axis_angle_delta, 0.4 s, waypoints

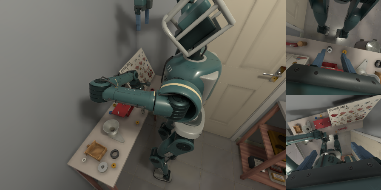R 328 -129 618, 0 0 -100, 0 -100 0, 110. L 287 2 165, -30 1 -95, 3 100 1, 50. Base. Camera 44 593 839, 26 -67 -69, -93 -37 0

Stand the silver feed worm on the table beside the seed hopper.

right position: 0.0 0.0 0.0
left position: -0.4 -1.2 -6.3; rotation: -0.08 0.76 0.64 3.9
base: 0.0 0.0 0.0
